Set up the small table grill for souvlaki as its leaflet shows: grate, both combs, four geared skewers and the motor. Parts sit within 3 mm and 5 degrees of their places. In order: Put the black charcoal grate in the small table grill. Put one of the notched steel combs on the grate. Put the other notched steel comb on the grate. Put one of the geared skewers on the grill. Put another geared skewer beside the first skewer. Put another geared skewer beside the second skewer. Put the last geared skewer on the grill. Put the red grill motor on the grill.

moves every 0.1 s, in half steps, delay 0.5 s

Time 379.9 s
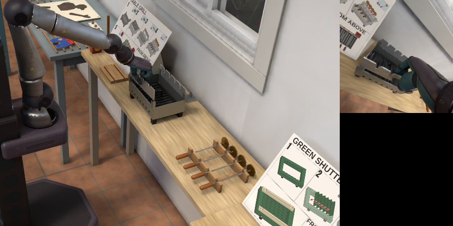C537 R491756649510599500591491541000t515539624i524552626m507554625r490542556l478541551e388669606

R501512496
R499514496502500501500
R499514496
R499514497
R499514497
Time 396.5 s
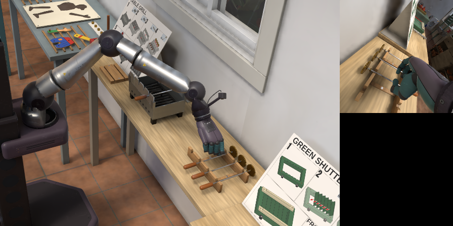C537 R561776570511599506548500412007t518531606i518563608m506544574r490540566l478539559e461701624

R498540499
R498554499t500505500i500495500
R498554499
R498546499i500495500
R498530499i501495500
Ri501495500
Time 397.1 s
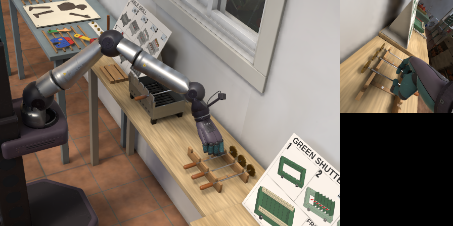C537 R561779570510599506548500412007t518531606i518563608m506544574r490540566l478539559e462702625

Rt500501500i501495499
Rt500502500i500496499
Rt500503500i500499500
Rt500499500
Rt500501498i500497498m500500499r500500499l501500499
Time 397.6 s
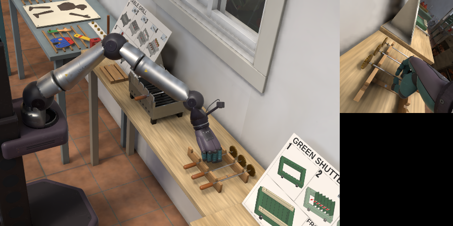C537 R561787570511599506548500412000t518537606i519555608m507544574r490540566l478539559e464705625

Rt501502498i501496497m500500497r500500497l501501497
R497498501t501503499i501496498
R497486501m500500497r500500497l501500497
R497472501m500500497r500500497l500500498
R497448501m500500497l500500498
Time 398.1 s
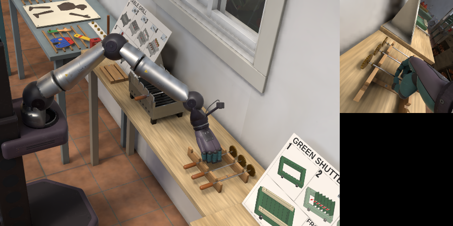C537 R561787570511599506548500412000t517537606i519553608m507544574r490540565l478539559e464705625

R494426505t500503498m500500497r500501497l500501498
R483412522
R467410544m500500497r500501498l500501498
R448412572500498500500
R435420593
